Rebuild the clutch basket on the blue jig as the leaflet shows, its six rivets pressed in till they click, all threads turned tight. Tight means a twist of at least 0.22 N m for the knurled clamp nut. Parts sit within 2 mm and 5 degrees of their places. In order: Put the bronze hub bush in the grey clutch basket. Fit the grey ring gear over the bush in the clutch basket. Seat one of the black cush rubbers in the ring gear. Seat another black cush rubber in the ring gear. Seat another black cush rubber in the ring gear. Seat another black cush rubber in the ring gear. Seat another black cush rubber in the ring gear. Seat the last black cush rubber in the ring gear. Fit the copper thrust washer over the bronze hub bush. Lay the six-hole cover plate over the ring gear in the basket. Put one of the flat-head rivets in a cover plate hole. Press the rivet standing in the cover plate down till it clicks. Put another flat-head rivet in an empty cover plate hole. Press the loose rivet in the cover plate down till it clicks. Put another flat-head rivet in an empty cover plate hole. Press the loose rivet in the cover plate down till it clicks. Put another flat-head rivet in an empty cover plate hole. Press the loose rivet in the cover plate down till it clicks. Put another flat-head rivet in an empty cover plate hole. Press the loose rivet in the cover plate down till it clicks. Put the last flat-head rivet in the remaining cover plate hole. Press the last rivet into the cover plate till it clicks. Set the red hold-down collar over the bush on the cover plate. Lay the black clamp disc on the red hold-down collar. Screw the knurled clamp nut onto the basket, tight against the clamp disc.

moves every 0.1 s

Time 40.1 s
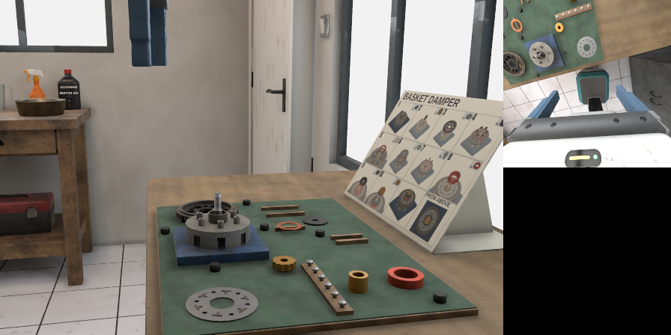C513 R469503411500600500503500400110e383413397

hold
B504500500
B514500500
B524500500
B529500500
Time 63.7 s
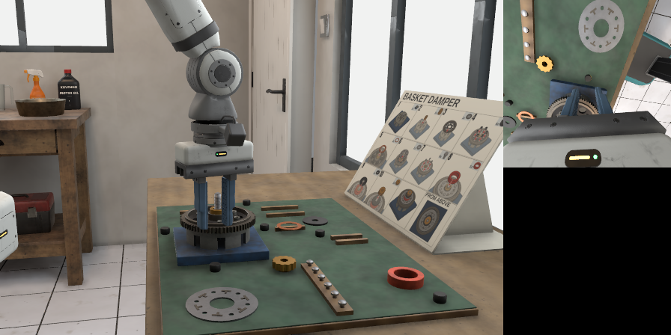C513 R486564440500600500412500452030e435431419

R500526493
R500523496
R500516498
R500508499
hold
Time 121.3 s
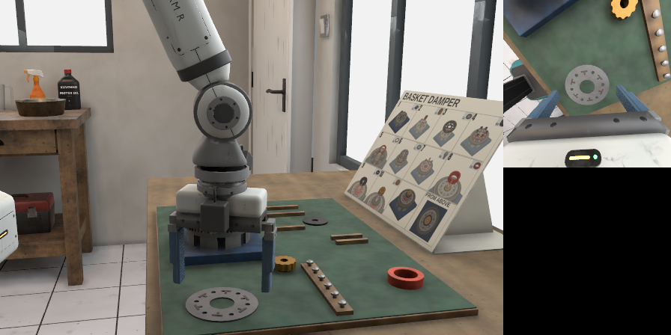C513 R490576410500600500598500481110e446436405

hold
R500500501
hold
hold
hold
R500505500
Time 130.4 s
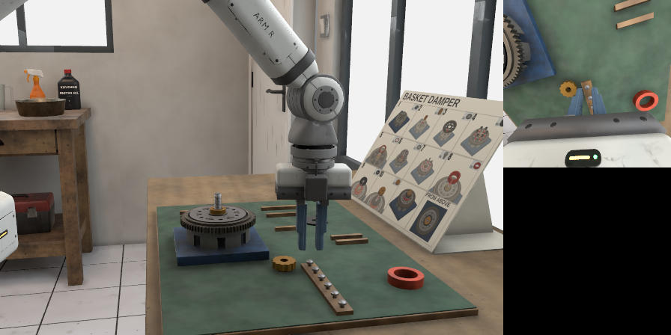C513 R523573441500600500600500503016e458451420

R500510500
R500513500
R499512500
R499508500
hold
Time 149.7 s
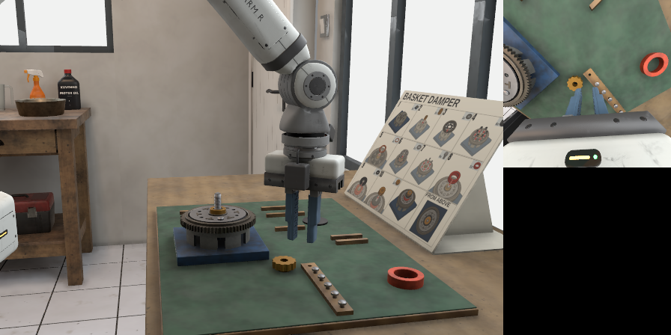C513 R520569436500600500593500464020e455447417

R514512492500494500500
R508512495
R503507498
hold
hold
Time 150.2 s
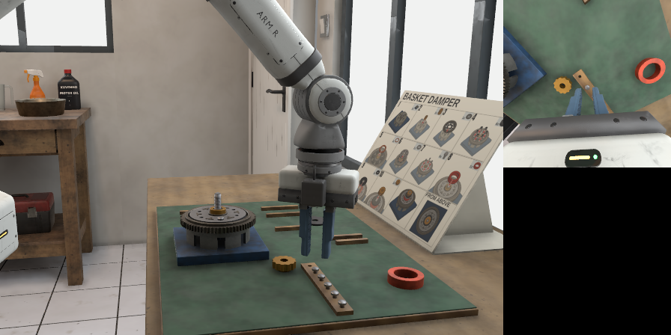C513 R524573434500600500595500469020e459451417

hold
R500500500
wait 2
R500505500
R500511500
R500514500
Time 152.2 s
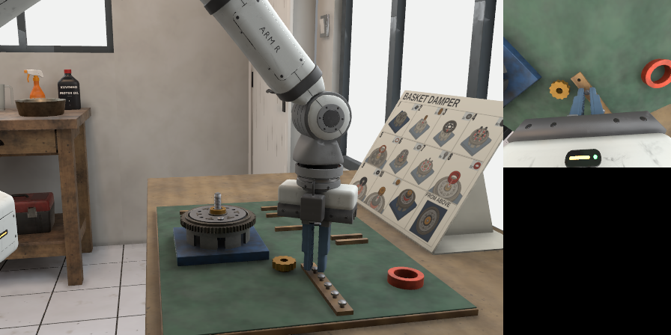C513 R524579434500600500595500469010e461454417

R498485501
R491475508
R483470516
R480472520500504500500
R479479520500508500500
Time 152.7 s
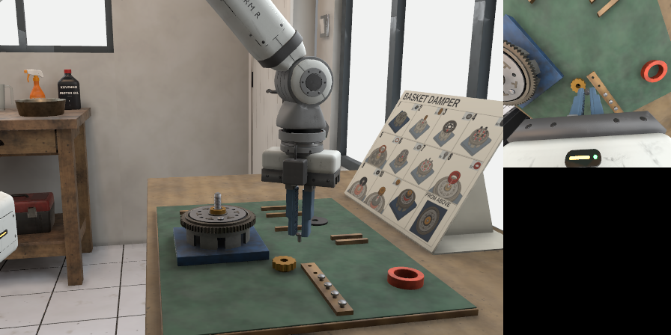C513 R517566440500600500594500465010e453446419

R480484518500513500500
R481486518500517500500
R481487518500519501500
R481488518500520501500
R481489519500520500500
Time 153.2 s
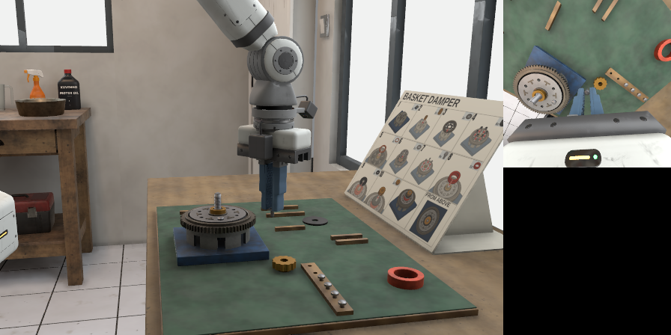C513 R508560449500600500580500440010e445439422

R481488518500520500500
R480488518500519500500
R480488518500519500500
R480489519500519500500
R481490519500520500500
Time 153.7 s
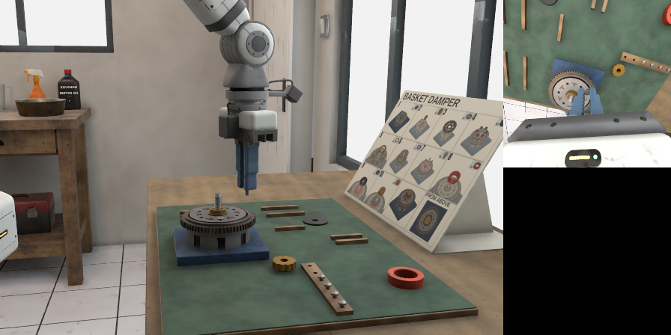C513 R497553459501600500550499414010e436433426

R480491518500520501500
R480493519500519501500
R479497520500517500500
R480503520500515500500
R482516516500509500500
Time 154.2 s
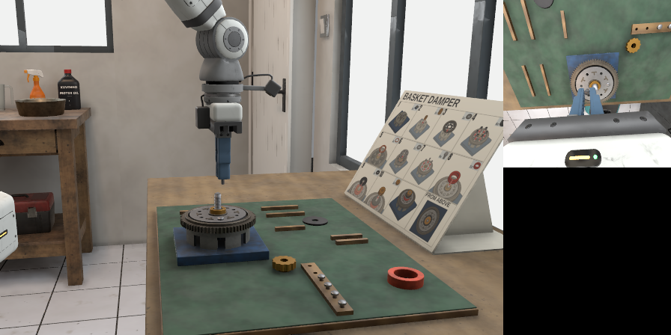C513 R486552469500600499521499402010e430431429

R487527512
R493527507
R497520503501500500500
R499510500
hold
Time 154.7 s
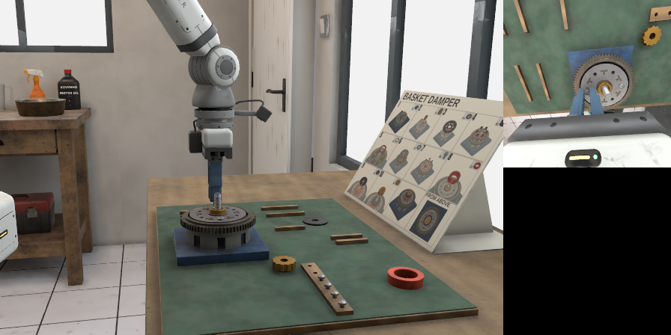C513 R483563472500600500520500402010e433435435

hold
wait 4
R500502500
R501505500
R501508500
R500507499
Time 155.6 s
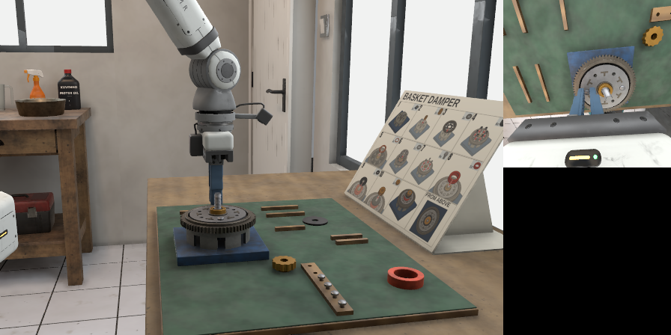C513 R483564472500600500520500402010e434436435

R499505499
R500504500500500500510
R500500500500500500505
hold
hold
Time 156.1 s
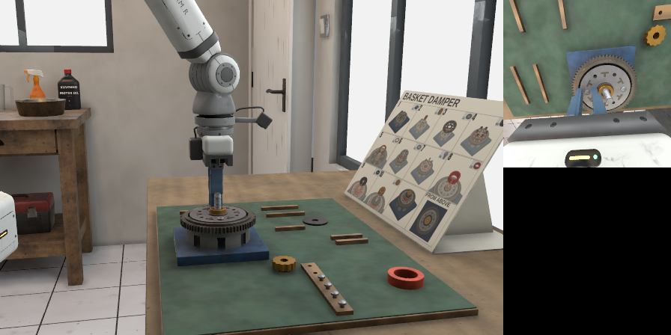C513 R483566472500600500520500402018e434437435

hold
R500497500
R500494500
hold
hold
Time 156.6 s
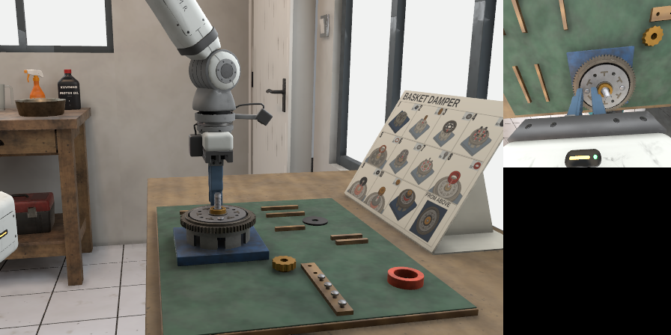C513 R483564472500600500520500402015e434436435

hold
R500500500500500500492
hold
hold
hold
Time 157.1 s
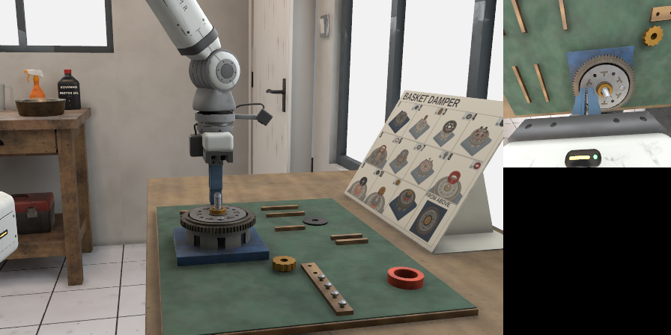C513 R483564472500600500520500402004e434436435

hold
hold
R500503500
R500509500
R500510500
hold
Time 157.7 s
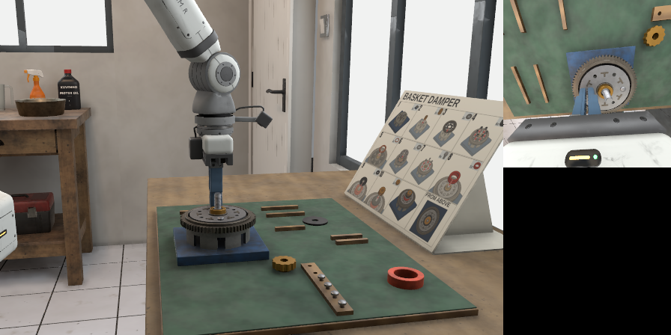C513 R483565472500600500520500402004e434437435

R500504500
R500500500
R500497500500500500511
hold
R499498500
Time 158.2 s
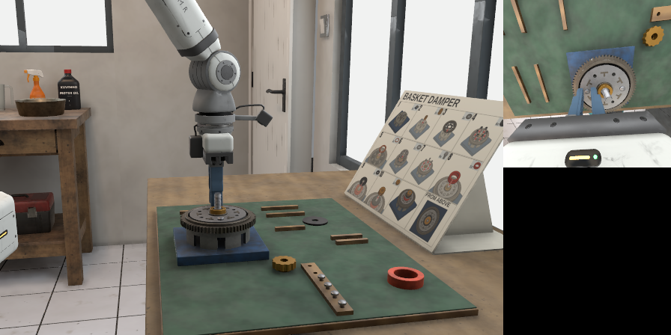C513 R483565472500600500520500402015e434436435

hold
R500501500
R500504500
R500505500
hold
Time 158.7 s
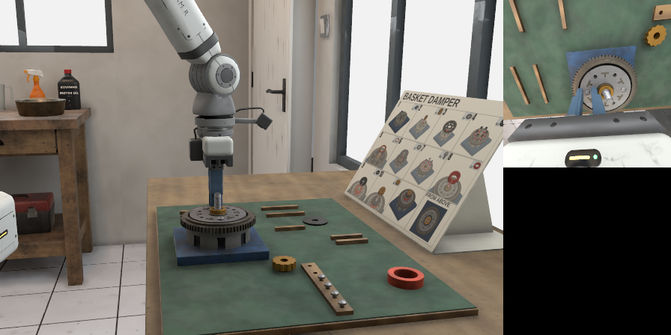C513 R483566472500600500520500402015e435437436

hold
hold
R500499500500500500485
hold
hold
R500500500
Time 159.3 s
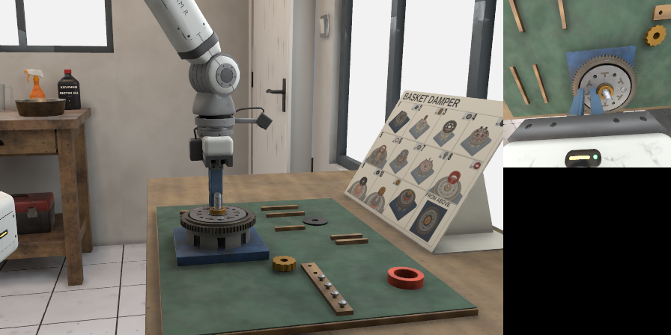C513 R483566472500600500520500402010e435437436

hold
hold
R500499500
R500498500
R500497500
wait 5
R500498500500500500510
R500498500500500500506
hold
hold
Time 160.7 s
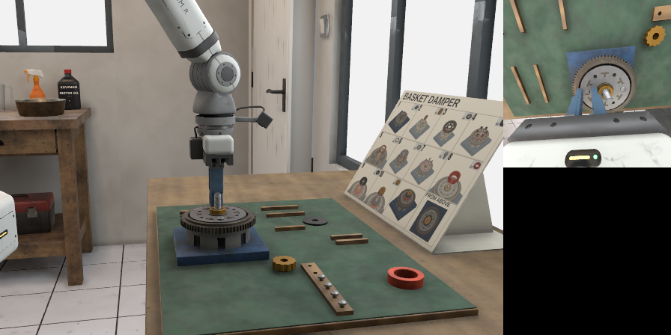C513 R483565472500600500520500402016e434437435

hold
hold
R499493500
R500485500
R502473497
R506466493
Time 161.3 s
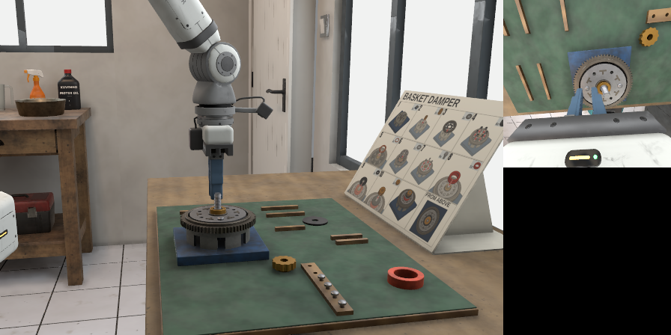C513 R484559471500600500520500402016e432434433

R514471484500499500500
R522483476500497500504
R525496474500491500500
R523503476500485500500
R520507478499481500500
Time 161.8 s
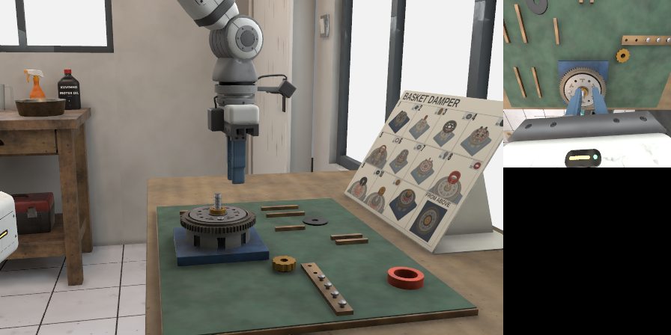C513 R494552460500600500532500405020e433432426

R520509478499481500500
R520511478500481500500
R520511478500481500500
R520511478500481500500
R520511479500481499500
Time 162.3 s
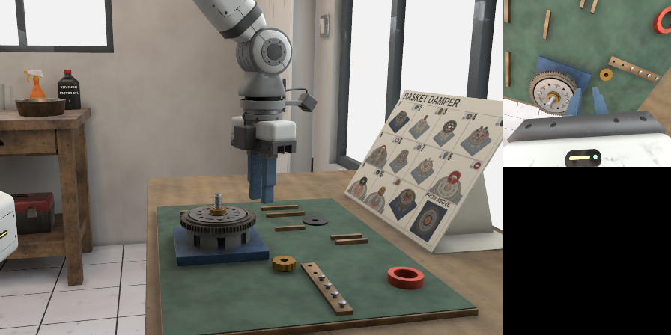C513 R505557449500600500563500423020e442436422

R520511478500481499500
R520510478500481500500
R520511479500481500500
R520511479500481500500
R519512478500481500500
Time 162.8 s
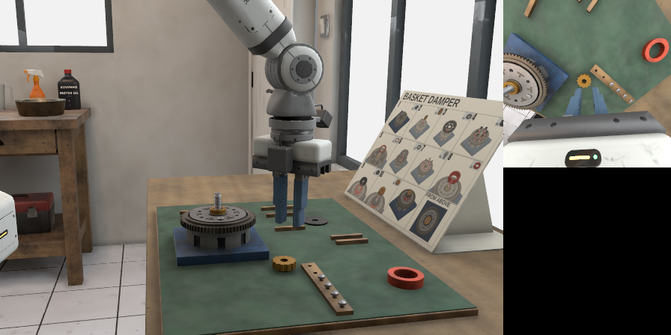C513 R516563438500600500586500449020e450442418

R520512478500482499500
R520515478500486499500
R519516480500491500500
R513516486
R507514492
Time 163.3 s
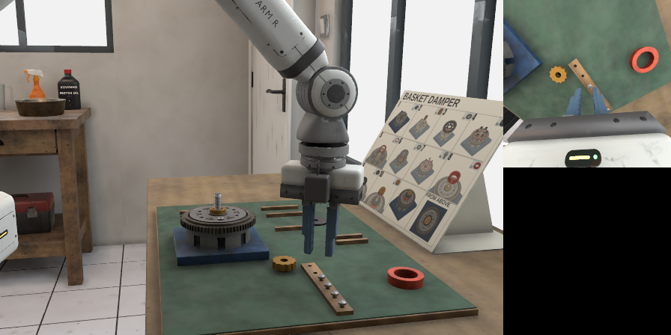C513 R525571427499600500595501469020e458450413

R502508498
hold
hold
hold
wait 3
R500505500
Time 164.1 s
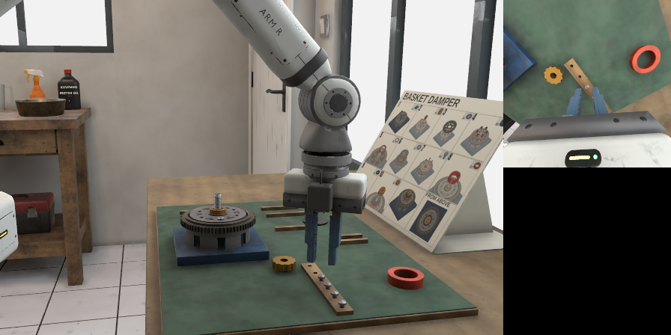C513 R526573427500600500595500469020e460451413

R500511500
R499514499
R499513499
R500508500
hold
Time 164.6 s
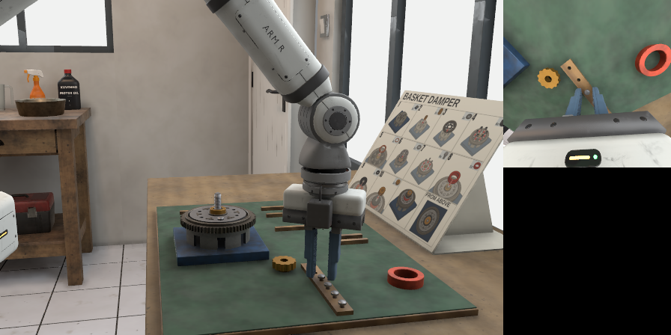C513 R526579427500600500595500469020e462454413

hold
R499499500500500499480
hold
hold
hold
hold
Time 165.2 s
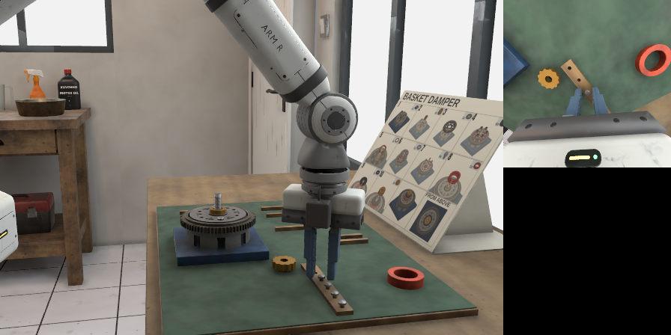C513 R526579427501600500595500469020e462454413

hold
hold
hold
hold
hold
R500494500
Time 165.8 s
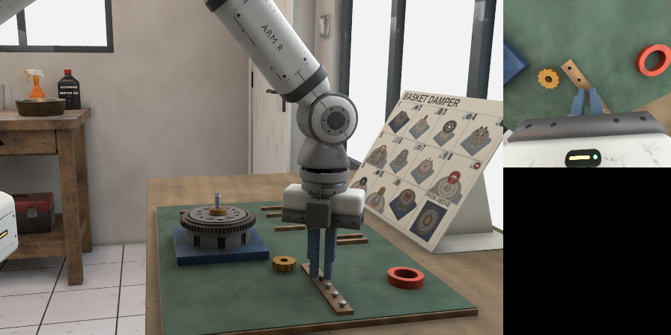C513 R526579427501600500595500469010e462454413

R499487501
R492479508
R484475516
R476476526
R470479531
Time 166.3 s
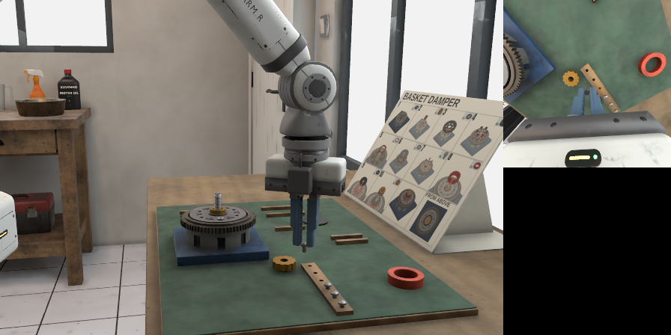C513 R518568435501600500595499469010e454446416

R467483535500500501500
R466484536
R465486537
R465488536
R467492534
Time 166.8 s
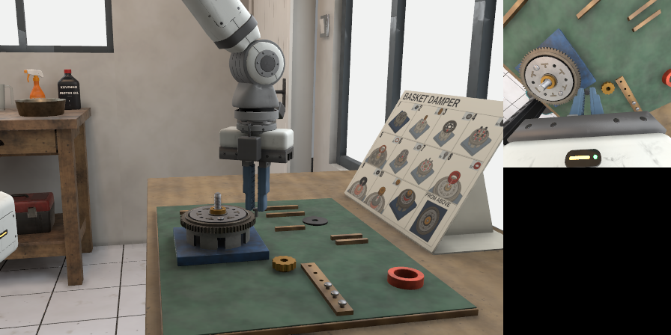C513 R502561452501600500595499469010e442437424

R472497529
R482504519
R492508509
R498506503
hold
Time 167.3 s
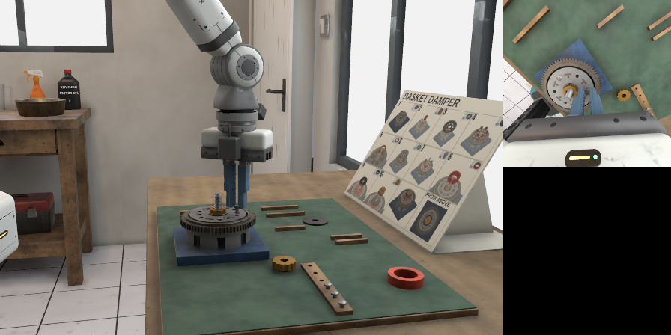C513 R493562461500600500595500469010e438436429

hold
hold
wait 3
R500503500
R500506500
R500508500
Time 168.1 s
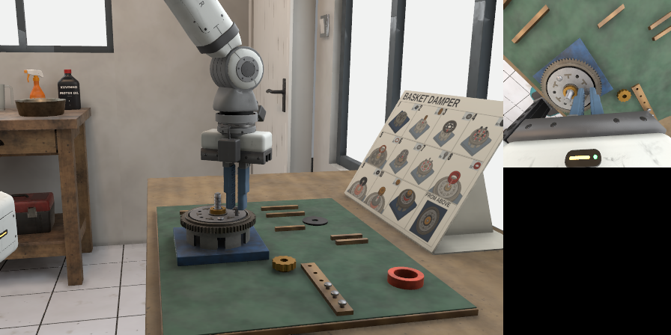C513 R493564461500600500595500469010e439437429

R500507499
R500505500
R500502500500500500510
R500500500500500500505
hold
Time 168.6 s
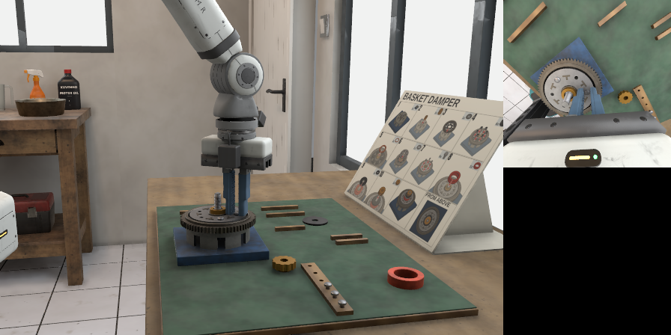C513 R493566460500600500595500469012e440438430

hold
R500499500
R500496500
R500494500
hold
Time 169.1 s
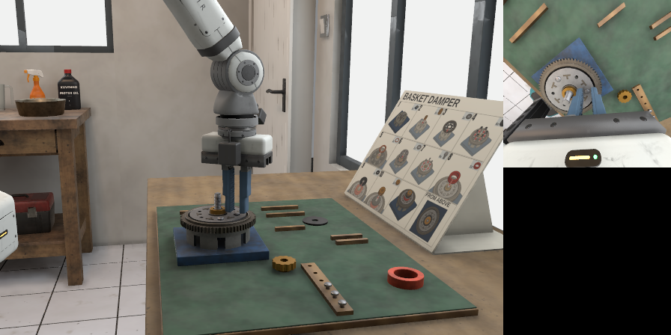C513 R493565460500600500595500469015e439437429

hold
R500500500500500500492
hold
hold
hold
hold
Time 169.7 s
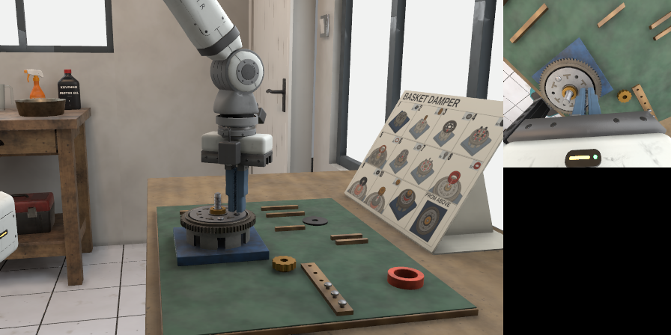C513 R493564460500600500595500469004e439437429

hold
R500501500
R500505500
R500510500
R500508500
hold
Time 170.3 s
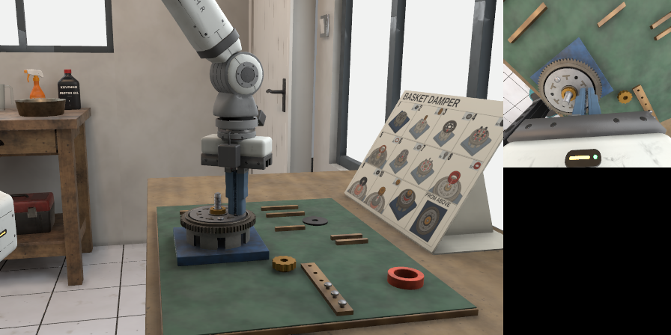C513 R493565460501600500595500469004e440438430

R500502500
R500498500499500500511
R500497500
R499497500500500500500
hold
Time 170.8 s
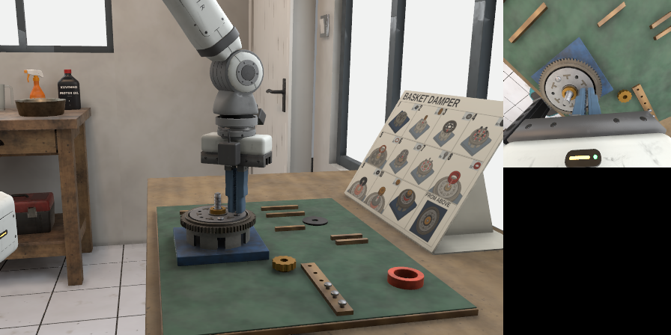C513 R493565460500600500595500469004e439437429

hold
hold
hold
hold
hold
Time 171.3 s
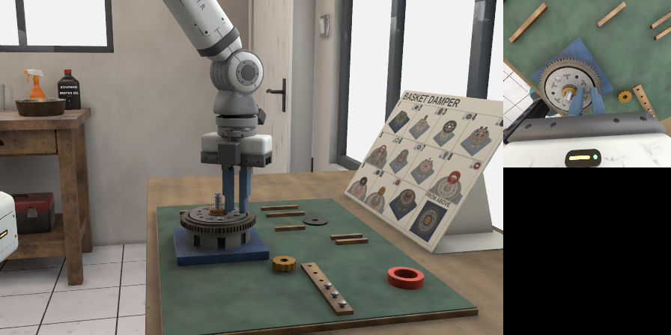C513 R493565460500600500595500469015e439437429

R500503500
R500505500
hold
R500501500
hold
R500500500500500500485
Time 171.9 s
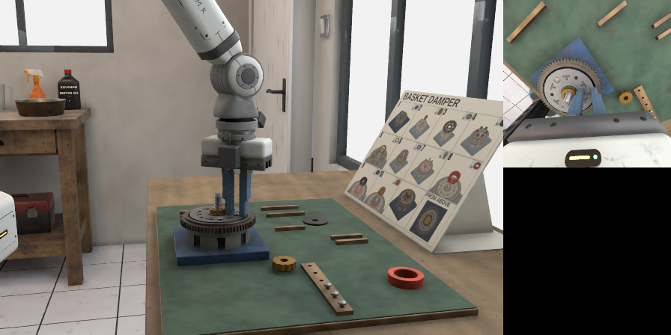C513 R493566460500600500595500469015e440438430

hold
R500500500
hold
hold
R500498500
R500497500
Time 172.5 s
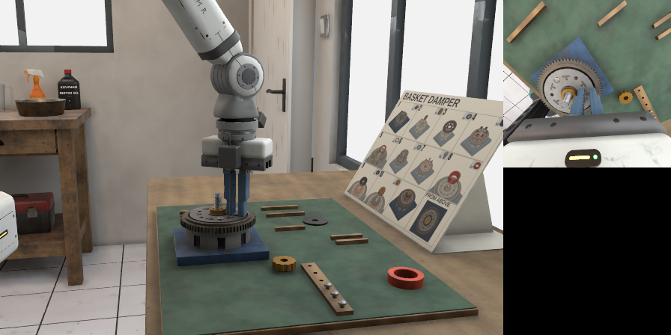C513 R493566460500600500595500469010e440438430

hold
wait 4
R500497500500500500510
R500497500500500500506
hold
hold
